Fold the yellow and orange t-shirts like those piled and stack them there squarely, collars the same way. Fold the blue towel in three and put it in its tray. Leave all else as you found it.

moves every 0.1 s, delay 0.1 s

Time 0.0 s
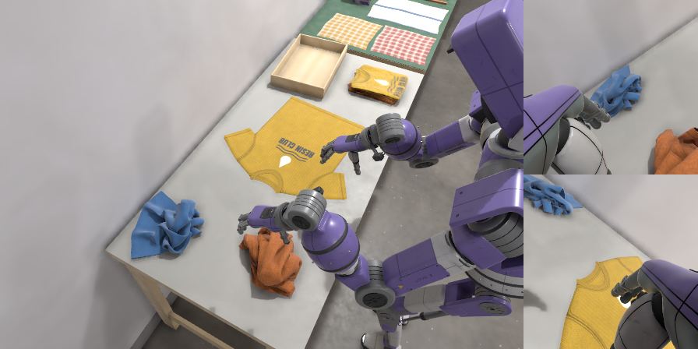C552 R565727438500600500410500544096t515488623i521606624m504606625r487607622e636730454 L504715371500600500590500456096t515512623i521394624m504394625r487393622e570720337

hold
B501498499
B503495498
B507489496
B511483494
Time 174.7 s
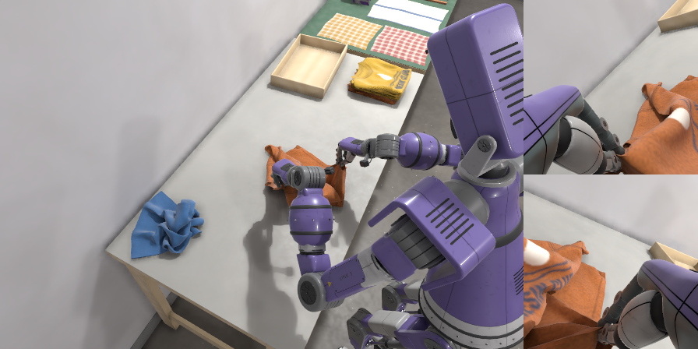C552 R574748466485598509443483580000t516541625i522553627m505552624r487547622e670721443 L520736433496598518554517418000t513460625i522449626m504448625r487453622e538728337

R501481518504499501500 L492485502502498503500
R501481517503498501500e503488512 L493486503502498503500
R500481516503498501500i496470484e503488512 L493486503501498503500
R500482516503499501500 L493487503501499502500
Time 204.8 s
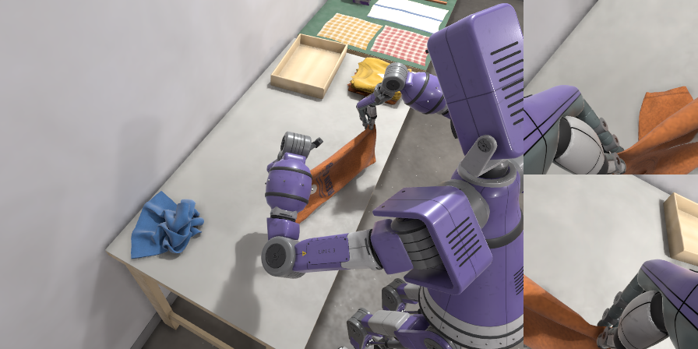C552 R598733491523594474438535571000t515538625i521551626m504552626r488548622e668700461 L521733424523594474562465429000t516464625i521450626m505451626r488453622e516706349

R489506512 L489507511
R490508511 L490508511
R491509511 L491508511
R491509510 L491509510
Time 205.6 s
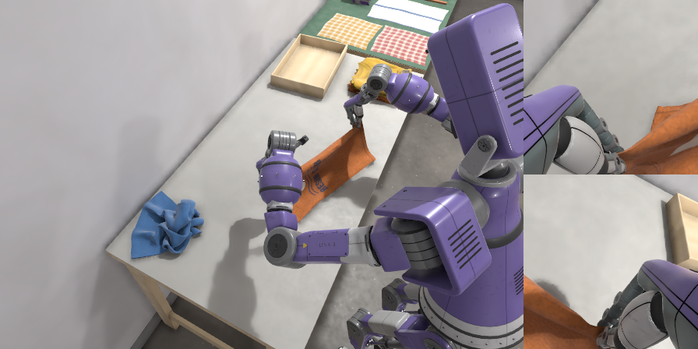C552 R589741501523594474438535571000t515538625i521551626m504552626r488548622e658701461 L513741433523594474562465429000t516464625i521450626m505451626r488453622e518706356

R492512509 L492512509
R492512509 L492512508
R493513508 L492513508
R493513508 L493513508
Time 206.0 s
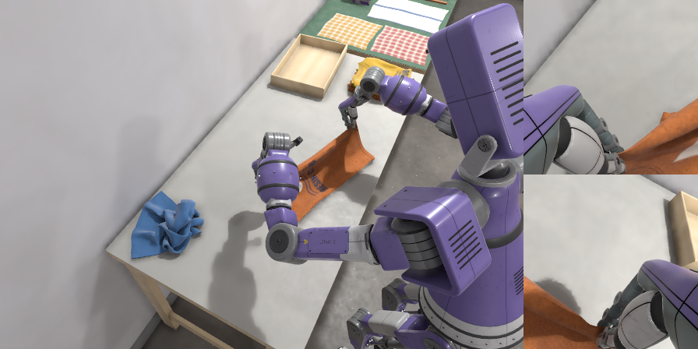C552 R586747505523594474438535571000t515538625i521551626m504552626r488548622e653701461 L509747437523594474562465429000t516464625i521450626m505451626r488453622e519706359

R493513508 L493513508
R493513508 L493513508
R493513507 L493513508
R493513508 L493513507
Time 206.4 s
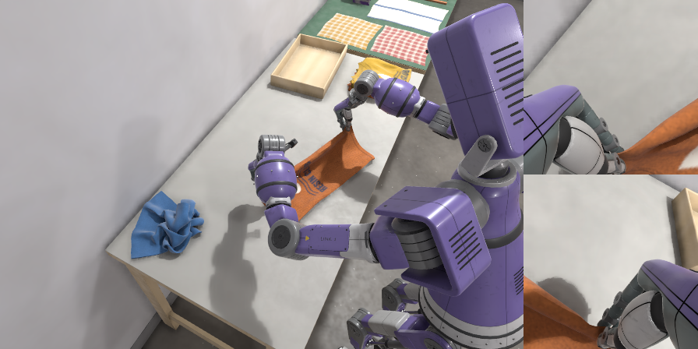C552 R583752508523594474438535571000t515538625i521551626m504552626r488548622e647701460 L506752441523594474562465429000t516464625i521450626m505451626r488453622e521707362

R493513508 L493513507
R493513508 L493513508
R493513508 L493513509
R492513508 L493513509
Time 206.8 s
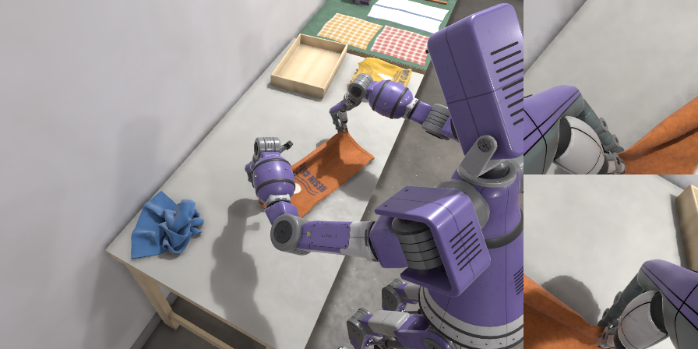C552 R580758511523594474438535571000t515538625i521551626m504552626r488548622e641700460 L503758444523594474562465429000t516464625i521450626m505451626r488453622e523707366

R492512509 L492512509
R492511510 L492511509
R491510510 L492510509
R492508508 L493508508
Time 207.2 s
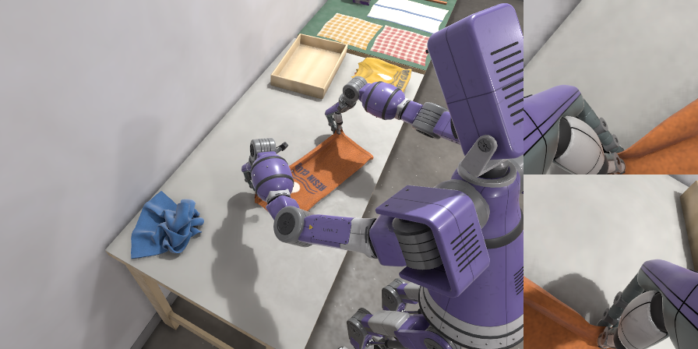C552 R577763515523594474438535571000t515538625i521551626m504552626r488548622e630696459 L500763448523594474562465429000t516464625i521450626m505451626r488453622e525705372

R494506506 L494506505
R497504504 L496503504
L498502502
hold
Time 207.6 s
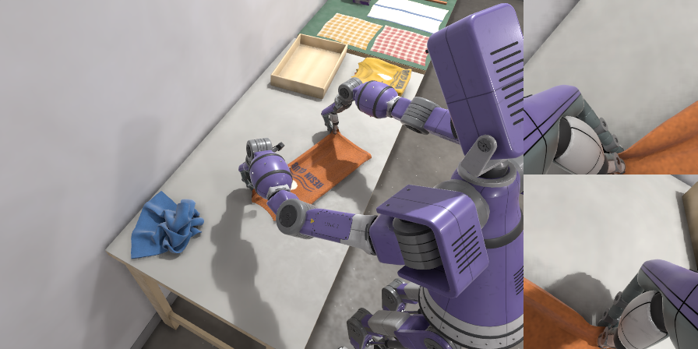C552 R574766517523594474438535571000t515538625i521551626m504552626r488548622e622691457 L498765450523594474562466429000t516464625i521450626m505451626r488453622e526704375

R500500501
hold
hold
hold
